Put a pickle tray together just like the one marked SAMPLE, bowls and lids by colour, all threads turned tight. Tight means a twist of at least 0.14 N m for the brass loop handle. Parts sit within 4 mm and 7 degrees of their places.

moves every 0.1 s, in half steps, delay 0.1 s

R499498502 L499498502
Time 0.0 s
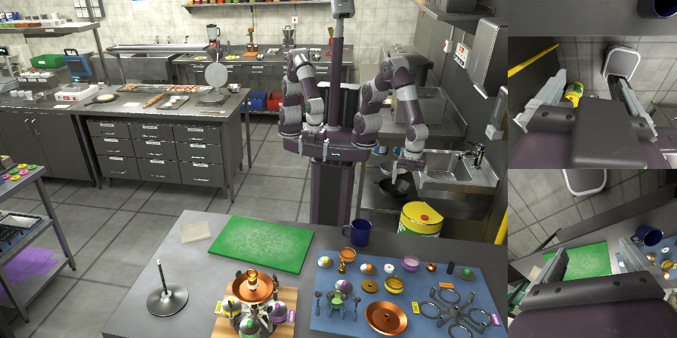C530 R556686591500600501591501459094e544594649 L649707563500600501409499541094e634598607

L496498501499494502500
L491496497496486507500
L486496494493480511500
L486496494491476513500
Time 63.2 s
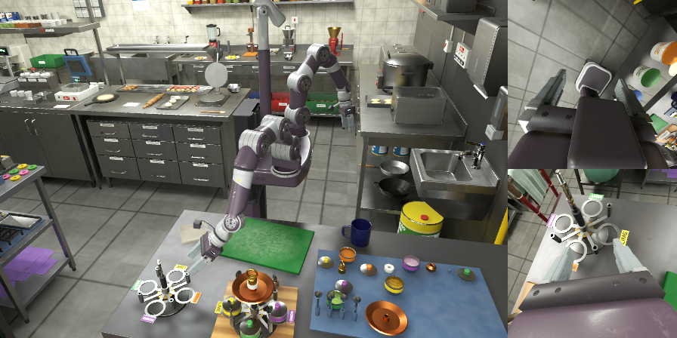C530 R439730483428568485480501598074e497632526 L620706707515598485511483402094e573599691

R605492536502494499500
R606494533502492499500
R609494530502490499500
R608494526500486500500
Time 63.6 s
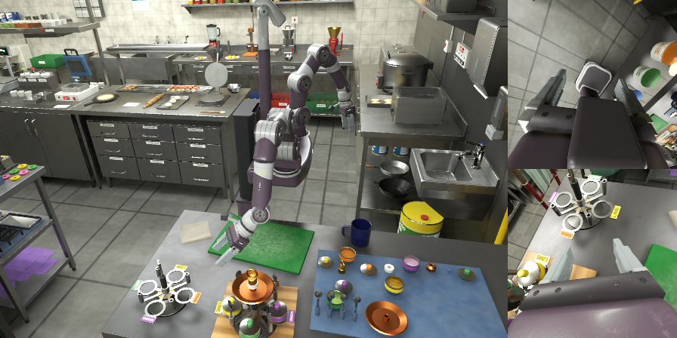C530 R462728490429568480474501597074e510626529 L620706707515598485511484402094e573599691

R609496524500482500500
R609496522502478499500
R611496521501476498500
R610498519501474498500
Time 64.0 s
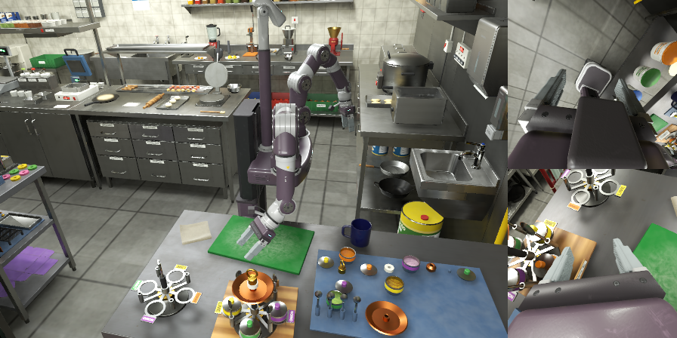C530 R486727494433568469459501591074e525622534 L620706707515598485511484402094e573599691

R610500517502472499500
R611500515502470499500
R612498512499468498500
R612500512499466498500
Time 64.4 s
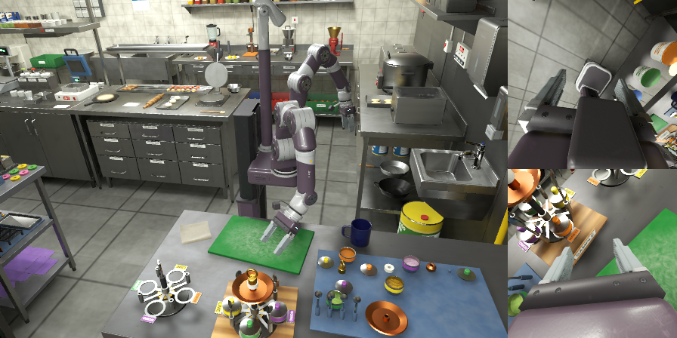C530 R510727497441568455440501580074e539620539 L621706707515598485511484402094e573599691

R612502512502464499500
R614502510502464499500
R617502509501464498500
R616504509501464498500
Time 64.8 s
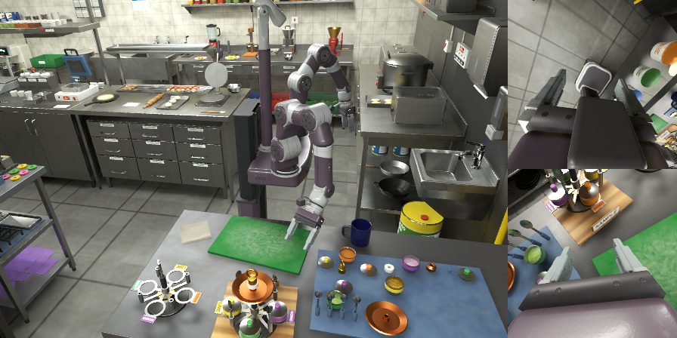C530 R535727500455568442421500562074e552620546 L621706707515598485511483402094e573599691

R616504509499464498500
R615504507499464498500
R617506507501466498500
R617508507502468499500
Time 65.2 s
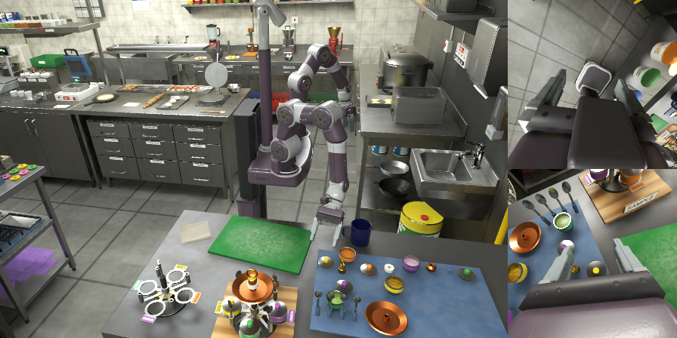C530 R560728501471568432408500540074e562622552 L621706708515598485511483402094e573599691

R617508507502468499500
R616508505501470498500
R616508505499474498500
R616510505499476498500
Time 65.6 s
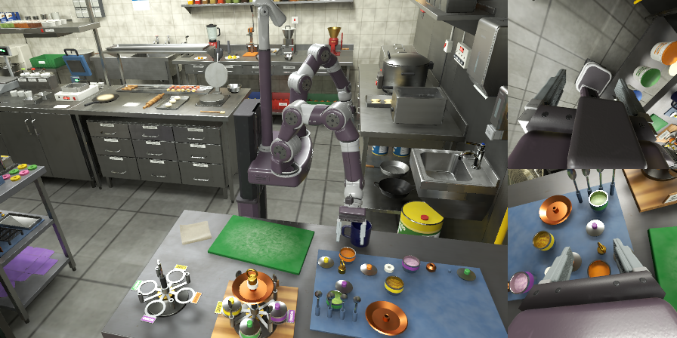C530 R585730502485568428402500520074e572626556 L621706708515598485511483402094e573599691

R616512505501478498500
R616512503501480498500
R613514502499484498500
R613516500499486498500
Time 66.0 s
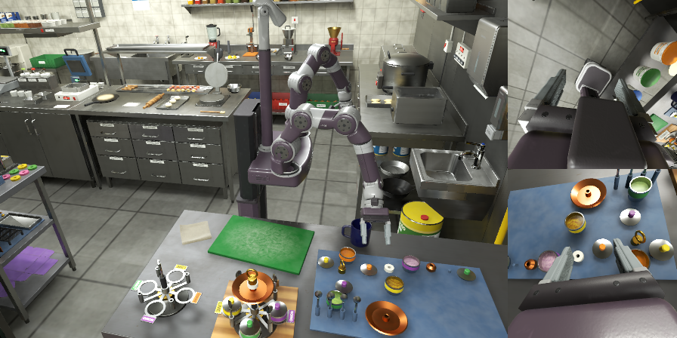C530 R609733503495568427400500507074e582633558 L621707708515598485511483402094e573599691

R613518500501488498500
R613518500501488498500
R611520496499486498500
R609522495499486498500
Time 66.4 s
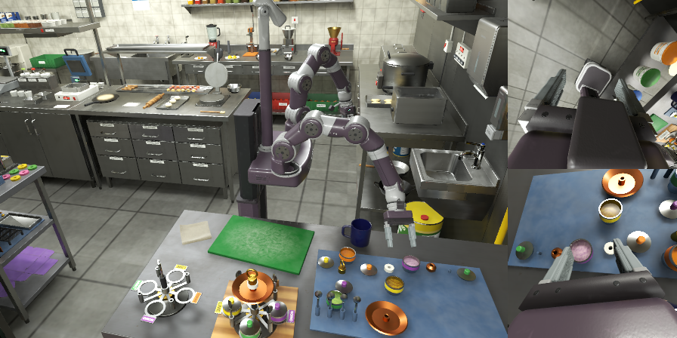C530 R633738502500568427400500499074e592644559 L621707708515598485511483402094e573598691

R598524494499488498500
R584522494499488498500
R565516495499490496500
R546512495499492496500
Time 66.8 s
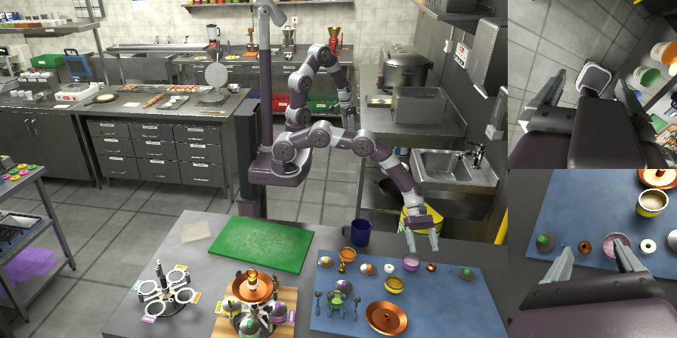C530 R651743501506568427400500492074e598657559 L621707707515598485511483402094e573598691

R524506497
hold
hold
hold
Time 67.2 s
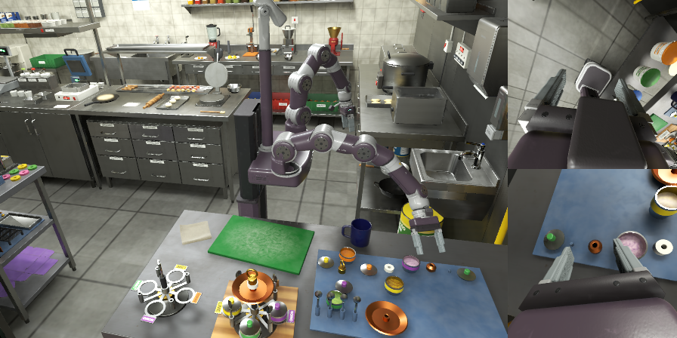C530 R655744501508568427401500490074e599660559 L621707708515598485511483402094e573598691

hold
hold
R495498497
hold
hold
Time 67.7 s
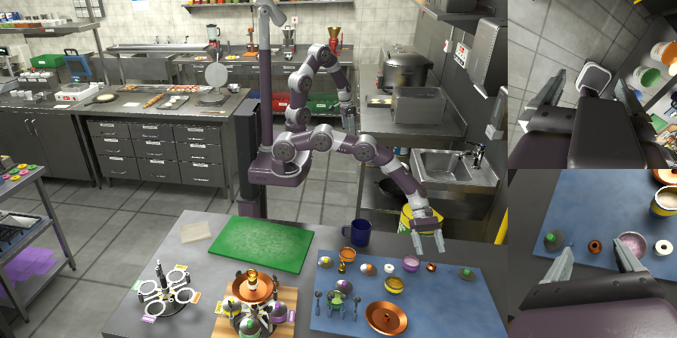C530 R654744500508568427401501490074e598660559 L621707708515598485511483402094e573598691

hold
R499506490500500500469
R500516479
R500530471
R500538471
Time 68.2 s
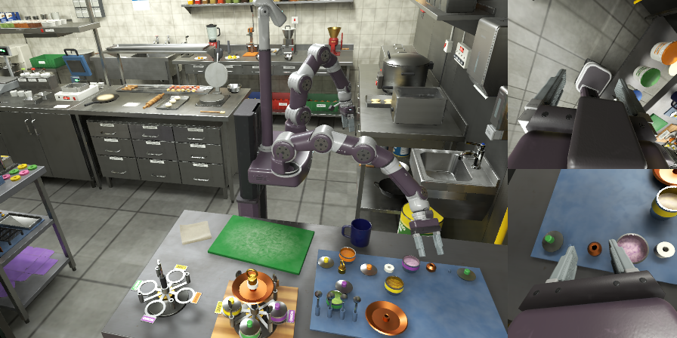C530 R654746498508568427400500490043e598665556 L621707708515598485511483402094e573598691

R499536477500500500500
R500530485
R498520494
R499512498
